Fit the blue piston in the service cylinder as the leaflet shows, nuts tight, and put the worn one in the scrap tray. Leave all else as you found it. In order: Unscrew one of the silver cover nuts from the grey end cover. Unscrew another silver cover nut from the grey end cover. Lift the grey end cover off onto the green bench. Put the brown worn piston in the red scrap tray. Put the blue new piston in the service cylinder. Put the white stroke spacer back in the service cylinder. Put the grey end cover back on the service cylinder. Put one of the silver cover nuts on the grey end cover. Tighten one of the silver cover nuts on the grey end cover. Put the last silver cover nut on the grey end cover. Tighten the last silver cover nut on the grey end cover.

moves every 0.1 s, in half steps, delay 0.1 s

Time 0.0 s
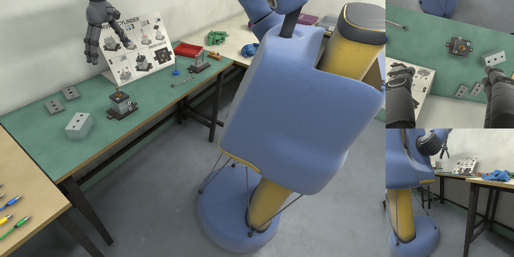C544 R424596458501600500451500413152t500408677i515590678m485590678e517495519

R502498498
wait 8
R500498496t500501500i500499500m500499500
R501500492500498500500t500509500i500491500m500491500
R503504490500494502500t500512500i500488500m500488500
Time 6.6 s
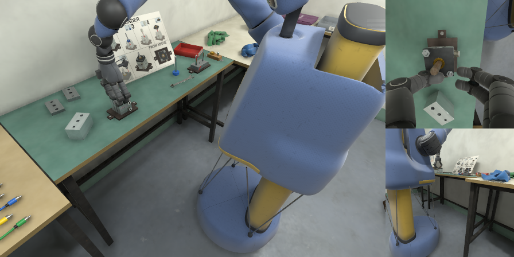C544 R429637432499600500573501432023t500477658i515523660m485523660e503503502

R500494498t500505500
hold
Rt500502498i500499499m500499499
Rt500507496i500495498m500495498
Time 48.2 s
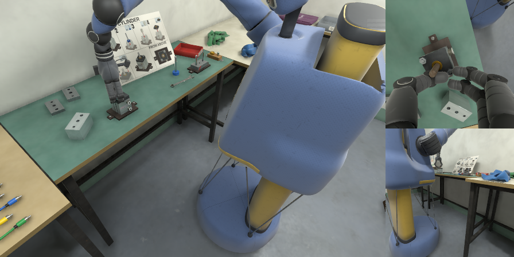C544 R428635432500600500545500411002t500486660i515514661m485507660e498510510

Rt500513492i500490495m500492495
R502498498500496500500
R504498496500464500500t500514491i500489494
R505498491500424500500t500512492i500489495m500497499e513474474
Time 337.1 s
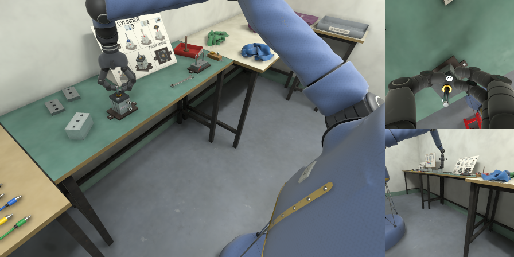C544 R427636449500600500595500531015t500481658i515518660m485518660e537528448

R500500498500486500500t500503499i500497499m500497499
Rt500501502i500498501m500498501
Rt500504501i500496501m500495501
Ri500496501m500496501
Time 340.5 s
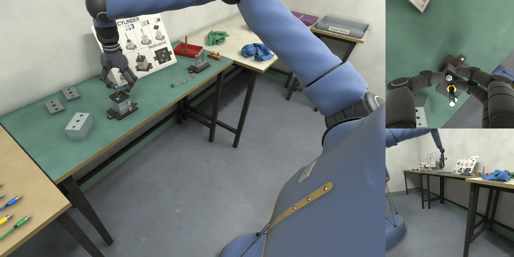C544 R428636449500600500599500485019t500478659i515520660m485520660e538532451

hold
hold
R500498498
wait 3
R502484496
R502468496
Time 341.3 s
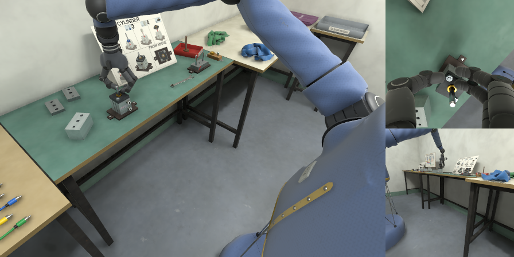C544 R428636449500600500599500485019t500478659i515520660m485520660e537532451

R500450496e497474476
R500436498t500496500i500504500m500504500e500454462
R502418496t500488500i500513500m500512500e499450458
R502410498t500483505i500520509m500520509e498458460
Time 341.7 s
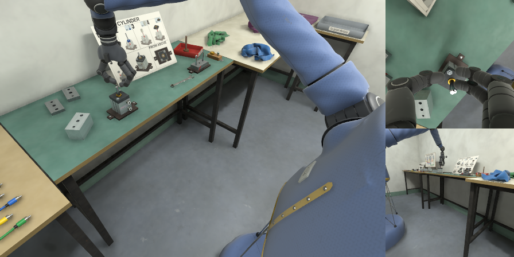C544 R428627449500600500599500485020t500478659i515520660m485521660e538525447

R502420498t500480515i500521516m500520516e496464460
R500432498t500481516i500515514m500515514e495462454
R500446496t500488511e494470460
R502464496i500507504m500507504e493486477
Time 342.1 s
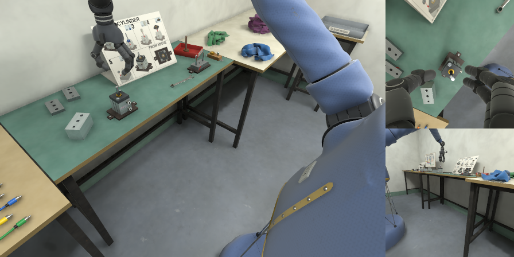C544 R428610449500600500599500485066t500455672i515544674m485544674e540514438

R502482498
hold
Rt500498500
R502496498
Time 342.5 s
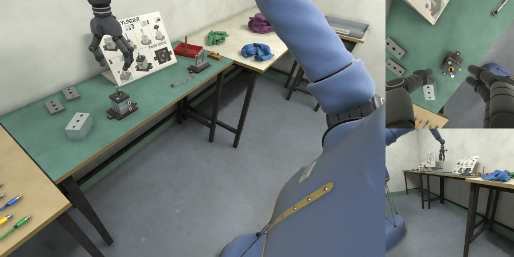C544 R428605449500600500599500485078t500450676i515551678m485551678e540511435

hold
hold
hold
hold
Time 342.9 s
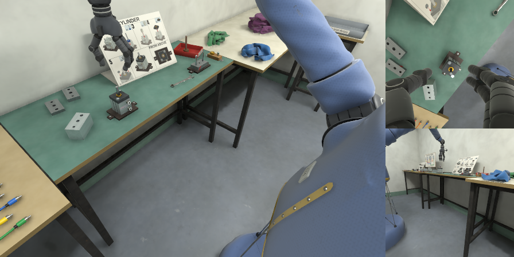C544 R428605449500600500599500485080t500448677i515551678m485551678e540511435

hold
hold
hold
hold
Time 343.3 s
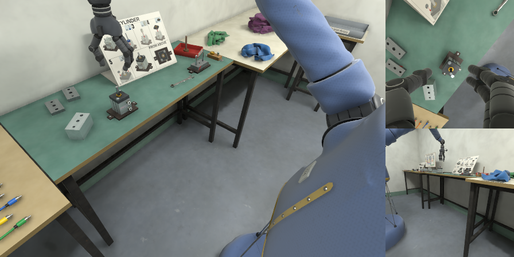C544 R428605449500600500599500485080t500448677i515551678m485551678e540511435

hold
hold
hold
hold
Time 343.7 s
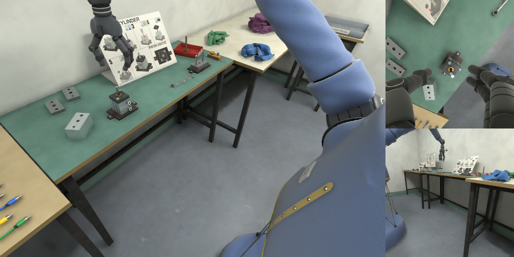C544 R428605449500600500599500485080t500448677i515551678m485551678e540511435

done
